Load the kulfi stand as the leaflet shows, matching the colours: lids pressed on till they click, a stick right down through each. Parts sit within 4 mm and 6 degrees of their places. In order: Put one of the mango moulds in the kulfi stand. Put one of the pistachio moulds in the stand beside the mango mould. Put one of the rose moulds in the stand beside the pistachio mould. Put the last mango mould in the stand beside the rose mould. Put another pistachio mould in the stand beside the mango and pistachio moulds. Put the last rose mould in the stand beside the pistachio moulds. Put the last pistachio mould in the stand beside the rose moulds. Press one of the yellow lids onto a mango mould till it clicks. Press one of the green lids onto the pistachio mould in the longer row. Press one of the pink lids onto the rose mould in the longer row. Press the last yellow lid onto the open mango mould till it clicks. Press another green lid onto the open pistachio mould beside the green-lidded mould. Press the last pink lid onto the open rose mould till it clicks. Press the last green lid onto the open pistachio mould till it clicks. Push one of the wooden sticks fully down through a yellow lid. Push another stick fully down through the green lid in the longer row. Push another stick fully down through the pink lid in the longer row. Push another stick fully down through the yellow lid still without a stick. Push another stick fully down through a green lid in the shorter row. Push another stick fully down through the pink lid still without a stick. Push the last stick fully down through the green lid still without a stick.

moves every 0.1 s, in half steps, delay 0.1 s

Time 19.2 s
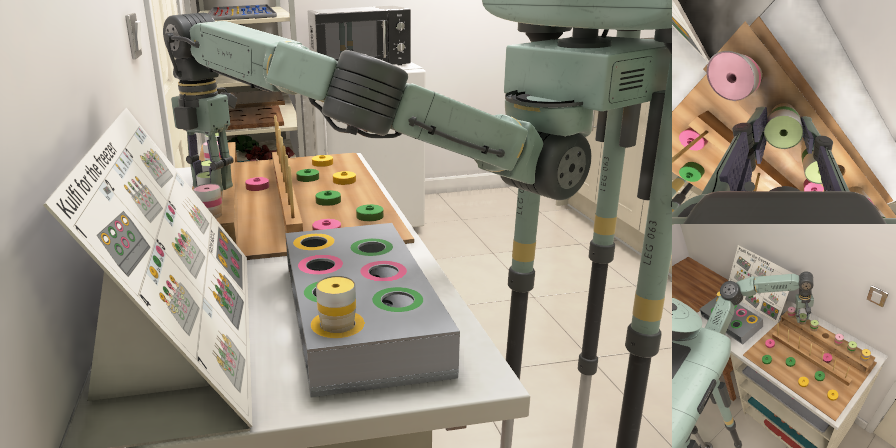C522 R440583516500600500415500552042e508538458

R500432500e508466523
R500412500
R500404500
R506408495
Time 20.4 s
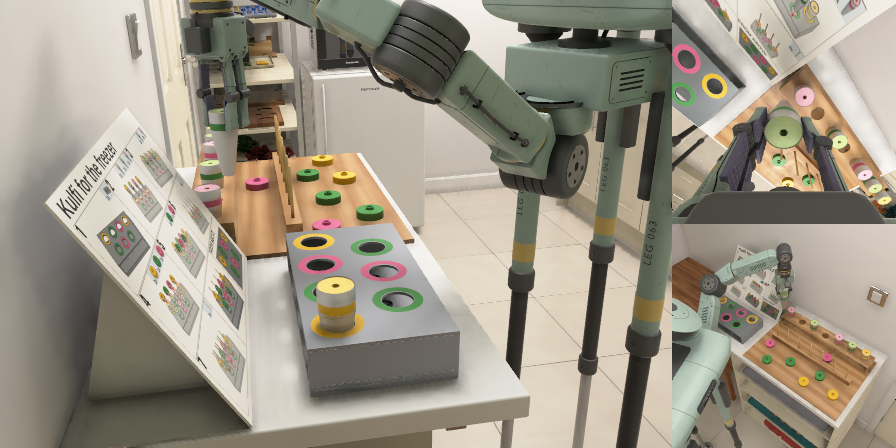C522 R455551490499600500415499552042e526524446

R557514403
R559516402
R560516400
R559516399
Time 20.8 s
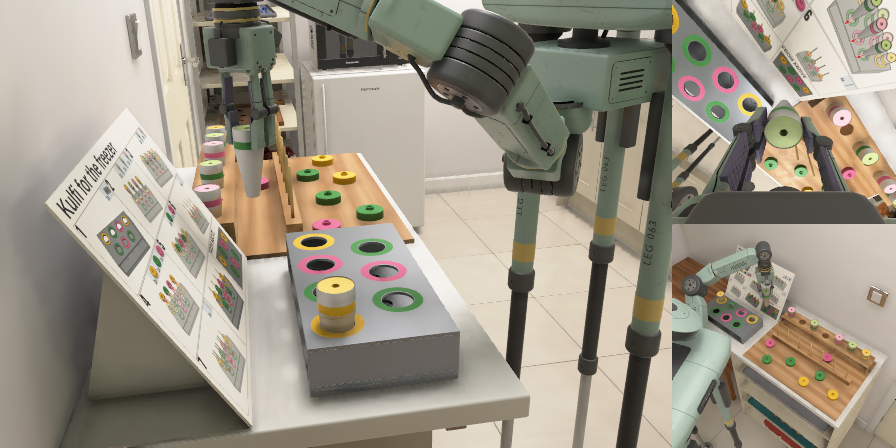C522 R467553469499600500415499552042e541527431

R557518400e574522453
R556518404e572522460
R557518406e569524466
R554516409e566526471
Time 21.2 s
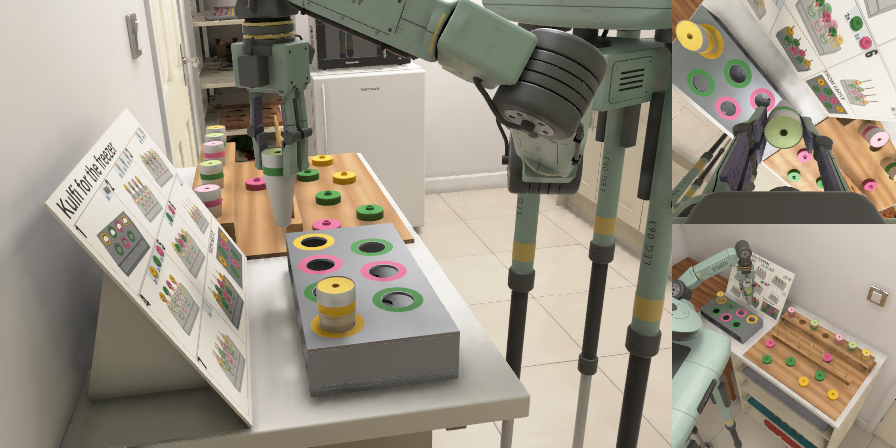C522 R480557448499600500415499552042e558532420

R548514417e557524477
R539514431e546520482
R530514447e536514489
R521514467e531498498
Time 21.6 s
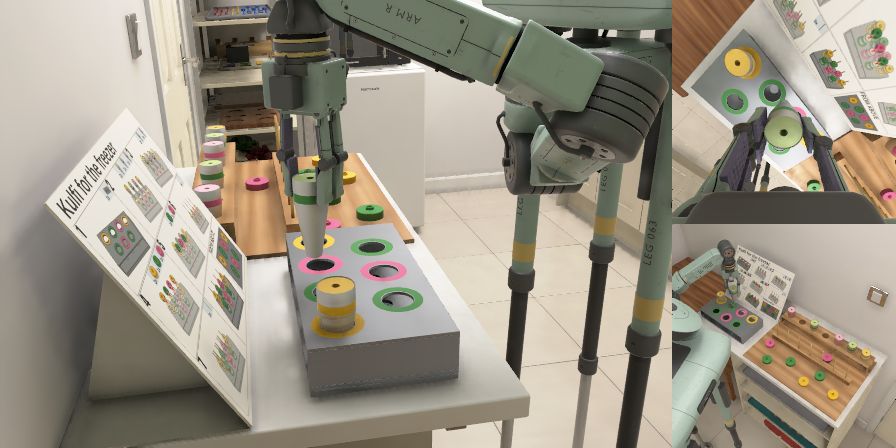C522 R490560430499600500415499552042e571538414

R512520483e528486504
R502524496e515492502
R500520500e507502499
R500514500e503506497
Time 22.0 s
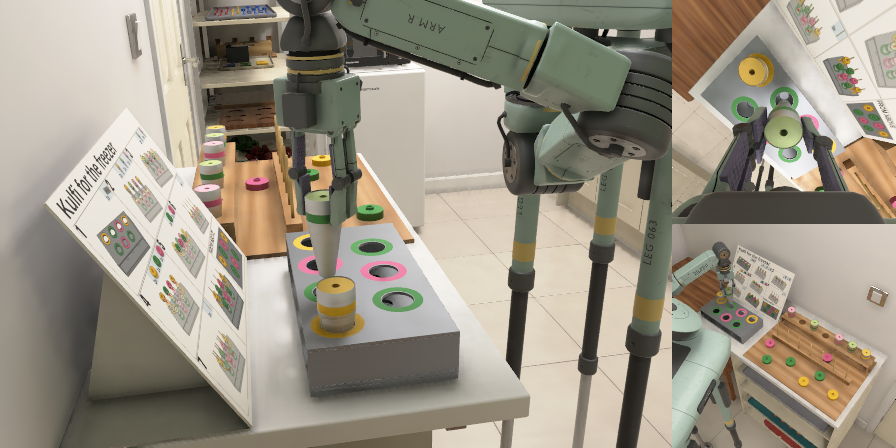C522 R493564425500600500415500552042e576537414

R500504500e501502499
hold
hold
R499516501
